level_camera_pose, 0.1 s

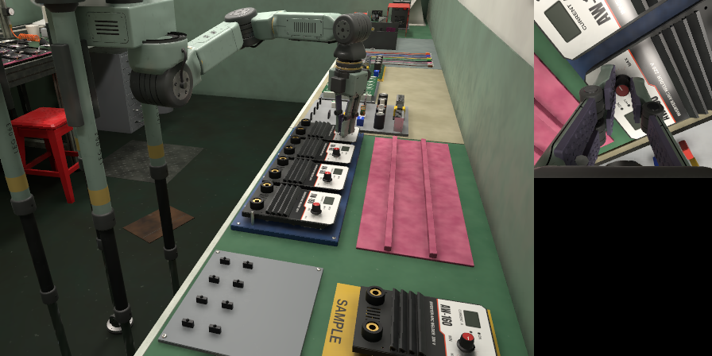R 199 400 1092, -1 100 0, -68 -1 74, 15. Base. Camera 1264, 0 45 89, 100 0 0
R550600523499600500432499574015 B500500500

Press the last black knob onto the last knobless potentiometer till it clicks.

R550603523499600500432499574008
